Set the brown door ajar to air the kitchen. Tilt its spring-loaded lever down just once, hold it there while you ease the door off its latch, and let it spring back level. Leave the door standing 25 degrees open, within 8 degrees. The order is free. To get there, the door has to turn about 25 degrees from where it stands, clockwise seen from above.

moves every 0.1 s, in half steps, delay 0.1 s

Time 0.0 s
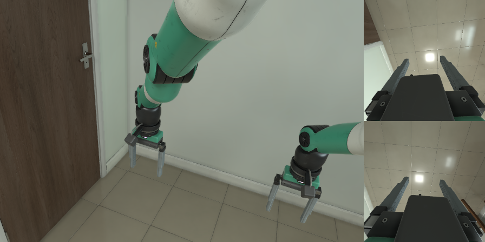C530 R584643381500600500594500465080e594539339 L485643415500600500594500465080e498539373

hold
B501500500
B505502501
B510504502
B515505503
B519506504
B524508505
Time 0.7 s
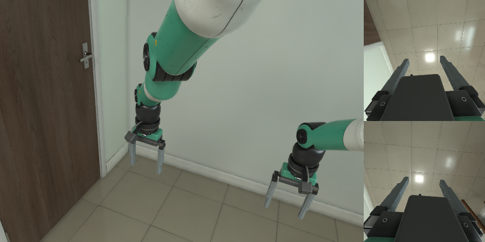C530 R584643386500600500594500465080e594539345 L485643419500600500594500465080e497539379

B529510506
B534512507
B538513508
B541515508
B545516509
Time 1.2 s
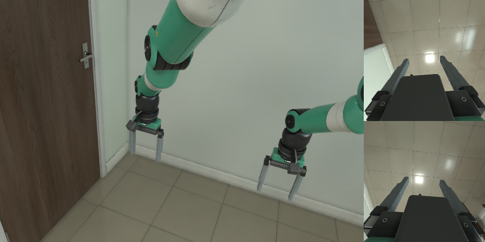C530 R582643405500600500595500468080e593539366 L482643436500600500595500468080e496539397

B549517510
B552518511
B555520512
B558521512
B561522512
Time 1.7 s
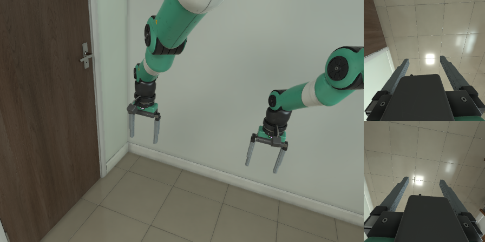C530 R578643435500600500596500472080e591539398 L477643462500600500596500471080e492539425

B564522513
B566523514
B567524514
B568525514
B569525514
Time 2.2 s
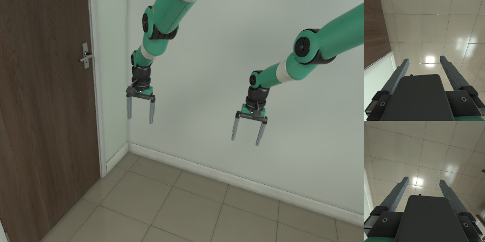C530 R572643474500600500597500476080e586539437 L469643495500600500597500476080e486539459

B570525514
B571525515
B571525515
B570525515
B569525514
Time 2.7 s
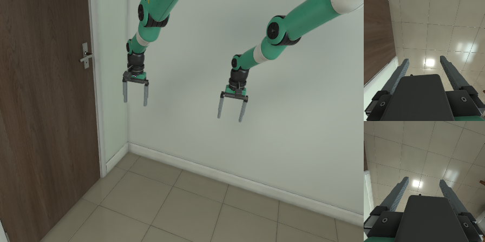C530 R562643515500600500598500482080e579539479 L459643531500600500598500482080e477539495

B569525514
B568524514
B566523514
B564522513
B562522512
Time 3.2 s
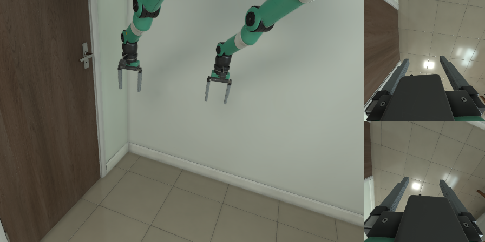C530 R551643554500600500599500487080e570539518 L447643564500600500599500487080e468539529

B559521512
B556520512
B553519511
B550518510
B546516510
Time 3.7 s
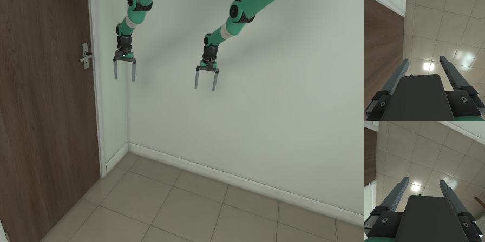C530 R540643586500600500600500491080e560539551 L436643592500600500600500491080e458539557

B542515509
B539514508
B535512507
B530510506
B525509505
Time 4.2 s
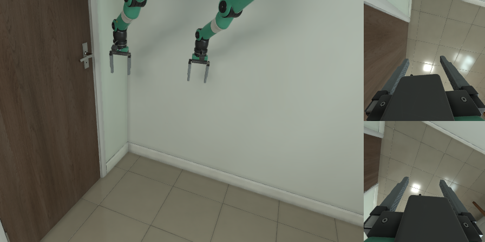C530 R532643608500600500600500495080e553539572 L427643610500600500600500494080e451539575

B520507504
B516505503
B511504502
B507503502
hold
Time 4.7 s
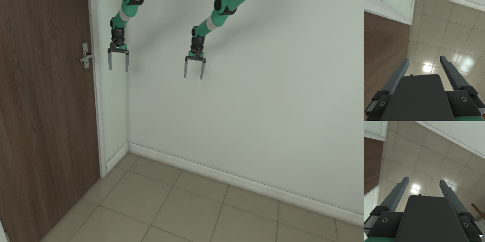C530 R528643617500600500600500496080e550539580 L423643618500600500600500496080e448539582

hold
hold
hold
hold
R500506500e500506500 L500506500e500506500
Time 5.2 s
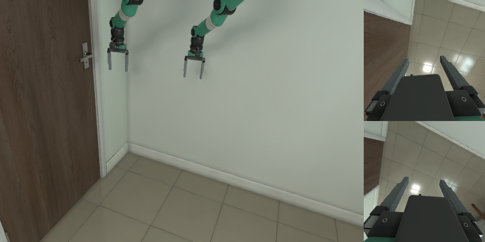C530 R528643617500600500600500496080e550539580 L423643618500600500600500496080e448539582

R500518500e500518500 L500518500e500518500
R500534500e500534500 L500534500e500534500
R500548500e503552495 L500548500e503552495
R500560500e507562491 L500560500e507562491
R500564500e505562491 L500564500e505562493
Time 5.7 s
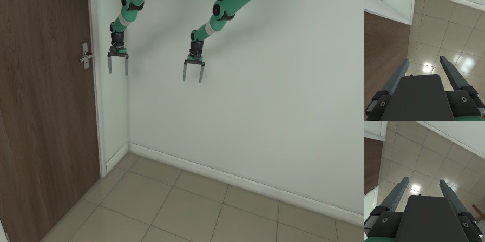C530 R528652617500600500600500496080e551548579 L423652618500600500600500496080e448548582

R498560502e503556495 L498560502e503556495
R498556502e502552498 L498556502e502552498
R498554502e500552500 L498554502e500552500
R498554502e500552500 L498554502e500552500
R498554502e500552500 L498554502e500552500
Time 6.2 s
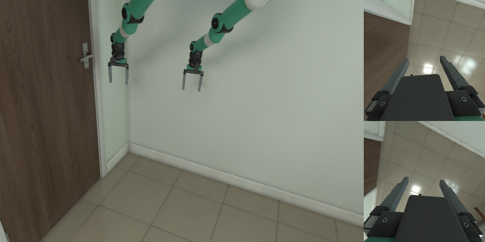C530 R528665617499600501600501496080e551561579 L423665618499600501600501496080e449561581

R499550504e500550500 L498550502e500550500
R498542502e495540507 L498542502e495540507
R498526502e493524509 L498526502e493524509
Re495508507 L498512502e495508507
Le498500502
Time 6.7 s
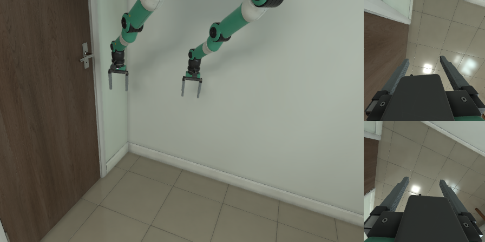C530 R527673617500600500600500496080e550569580 L423673618500600500600500496080e448569582

hold
hold
hold
R500502500 L497502505501502504468
L492506512503506508500
L483508521509512515500e523534480
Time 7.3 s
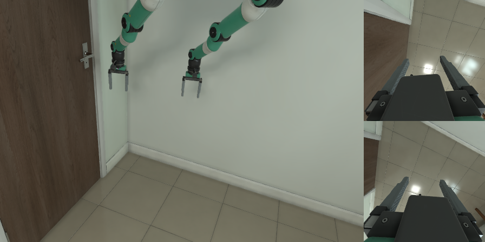C530 R528673617500600500600500496080e551569580 L422674619498600501600502494080e449570582

L476504526514516522500e536552463
L473498529515518528500e544558452
L471490529518518531500
L470478527518518533500
L471468521518518533500
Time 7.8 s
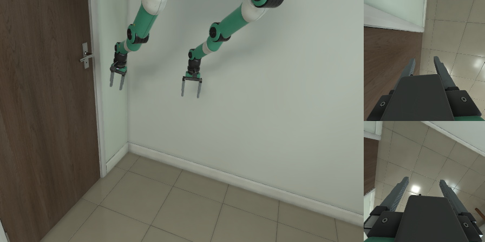C530 R528673617500600500600500496080e550569580 L416672626478596515595525482048e458582572

L472456515518516533500
L471446511516514536500
R500500500 L470434505517512538500
L469424499517510538500
L464414492515508538500
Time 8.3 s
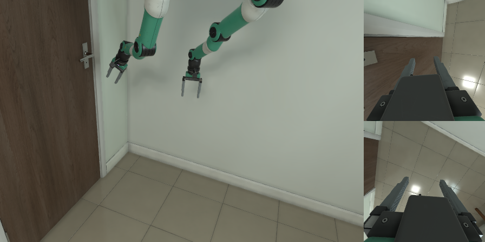C530 R528673617500600500600500496080e550569580 L410659627454584530582553477048e468591558

L459406485513506538500
L451398476511502539500
L444396469511498539500
L433404463506494535500
L426416460503490532500
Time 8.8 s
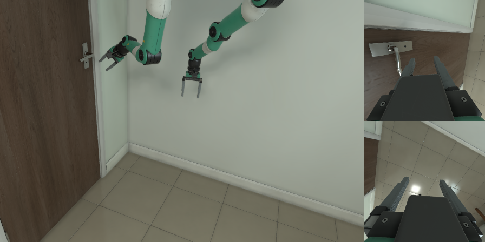C530 R528673617500600500600500496080e550569581 L398636621432564537562577481048e473594548

L426436462500486524500
L433452467497486519500
L447470475498488513500
L464484482497492509500
L482494491
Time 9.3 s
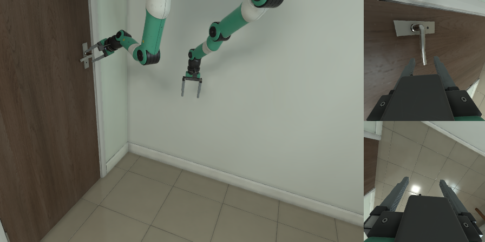C530 R528673617500600500600500496080e550569581 L384625614421554530552584485048e471594548

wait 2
L500500500
hold
L496502501500500498500
L483514509497500492500
L468528516493502485500
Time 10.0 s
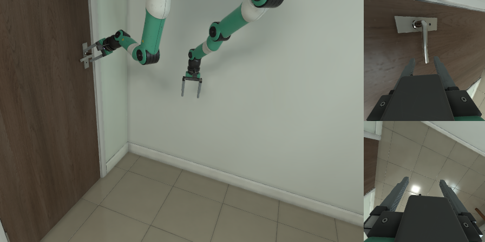C530 R528673617500600500600500496080e550569581 L383625614421554529552584485048e469593550

L455540522490504479500
L451546525488506478500
L457542520491504481500
L470530513494502487500
L485518507
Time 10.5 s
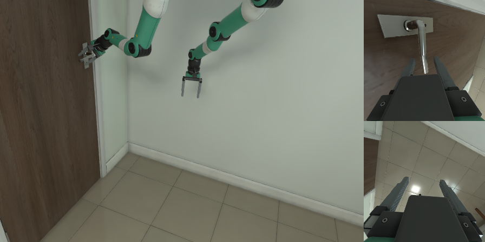C530 R527673617500600500600500496080e550569581 L373635619431567527563574478048e457588560

hold
hold
hold
L500500500500500500460
L500500500500500500460
L500500500500500500460
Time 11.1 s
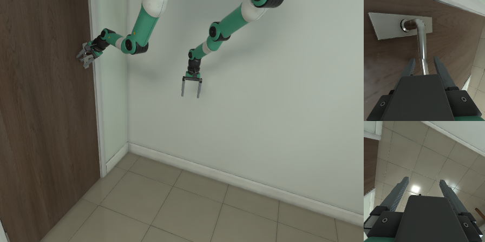C530 R528673617500600500600500496080e550569581 L371636620432568526564573477045e456587560

L500500500500500500460
L500500500500500500469
hold
hold
L502506502508502497500
L503514504517502495500
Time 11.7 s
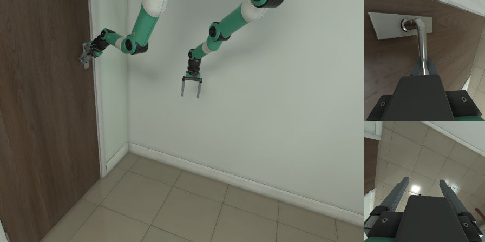C530 R528673617500600500600500496080e550568581 L371636620432568526565573478016e456587560

L503524508529502491500
L506530511536502488500
L506532513540502487500
L507534517544502484500
L509532519544502484500
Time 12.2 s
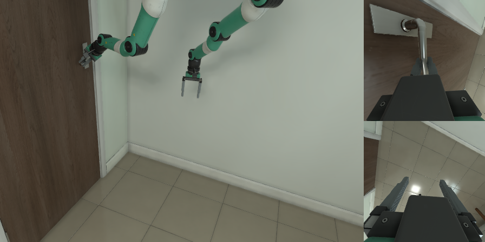C530 R527673617500600500600500496080e550568581 L372641621438566543571570495015e456588556

L510532521544502486500
L510528525542500487500
L510526525540500487500
L510524525536500488500
L510520523532500488500
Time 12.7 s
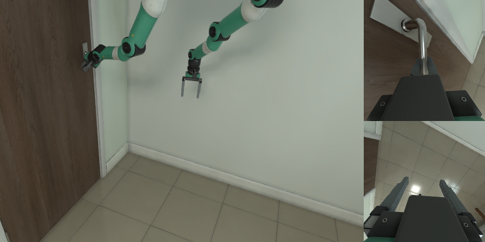C530 R527674617500600500600500496080e550568581 L374647625446554564579559517016e452587554

L511518518523500490500
L512514512515500493500
hold
hold
L514512508
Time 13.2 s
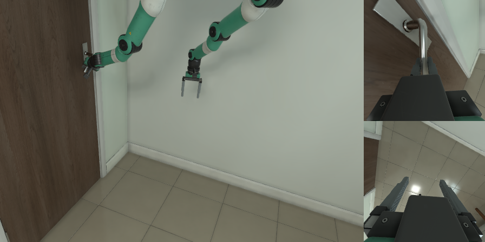C530 R527673617500600500600500496080e550568581 L374648627447547571581554525016e450586555

hold
hold
L523512504503504493500
L535512500503506493500
L553512491503508493500
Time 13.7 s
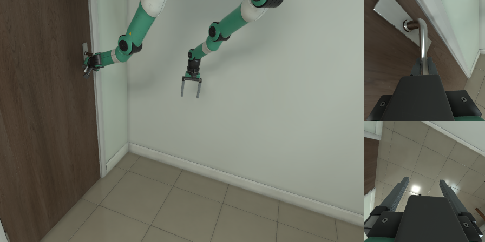C530 R527674617500600500600500496080e550569581 L375648627447547571581554524015e451587554

L570512482501512494500
L578510472495514497500
L579506464488514500500
L579500454477514506500
L582496443469514511500
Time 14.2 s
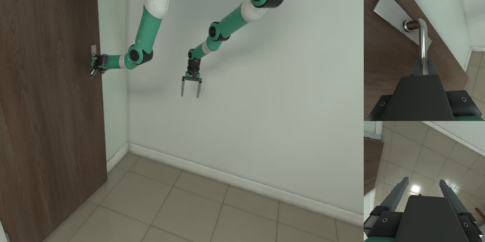C530 R527673617500600500600500496080e550568581 L390647618454550574581557512015e467594543

L586494434466516514500
L587492428466516516500
L586492424467516518500
L584490423467514520500
L580490421467514522500
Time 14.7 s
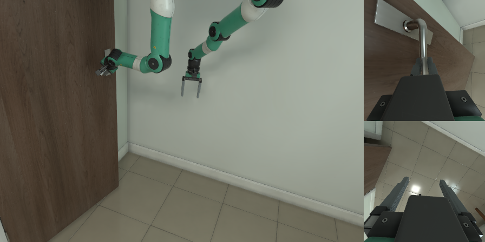C530 R527673617500600500600500496080e550568581 L409642601457561566571568483015e488595531

L576488422467514522500
L570488425468512524500
L561488429470512523500
L550490439473510521500
L540492450479508518500
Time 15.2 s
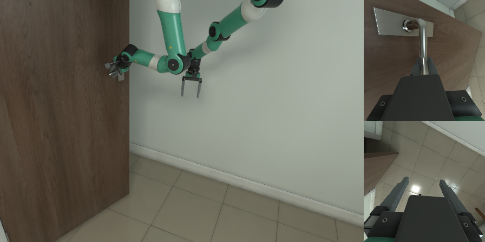C530 R527673617500600500600500496080e550568581 L424637585453567557554573459015e507590523

L528498465484504513500
L518502475490502510500
L510502486
hold
hold
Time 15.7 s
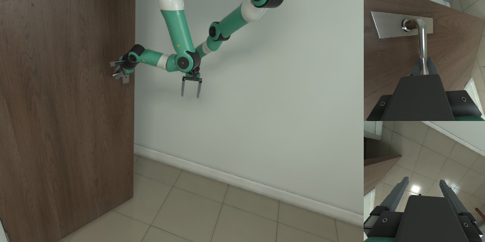C530 R527673617500600500600500496080e550568581 L427636580450567555549574454016e513587521

L501502496494500503528
L503500495
L509494492
L514486489
L530470485498500502500
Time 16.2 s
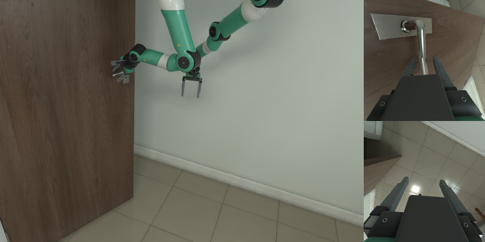C530 R528673617500600500600500496080e550568581 L429635579450568553549573452044e514586519

L543456480501500504500
L556446474503500504500
L558444474
L549452479502500502500
L534466486502500502500
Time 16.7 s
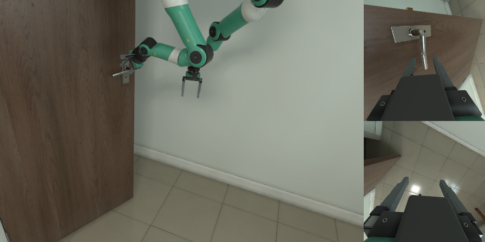C530 R528673617500600500600500496080e550568581 L441623573448566554547575453044e526576512

L519482493
L508492497
hold
hold
hold
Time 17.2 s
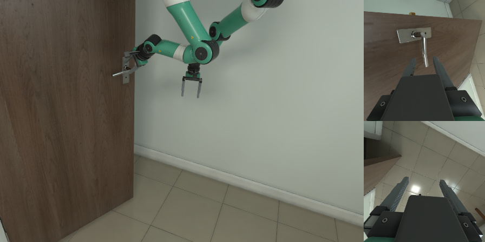C530 R528673617500600500600500496080e550568581 L443621572448566554547575454044e529573510

hold
hold
hold
hold
hold
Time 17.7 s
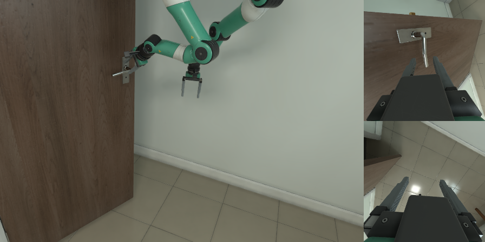C530 R528673617500600500600500496080e550568581 L443621572448566554547575454044e529573510

hold
hold
hold
hold
hold
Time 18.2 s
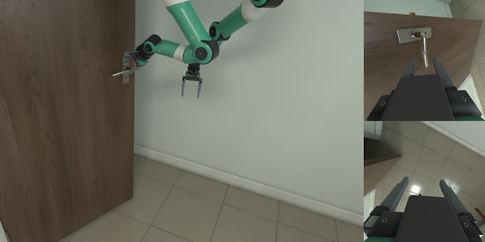C530 R528673617500600500600500496080e550568581 L443621572448566554547575454044e529573510

done
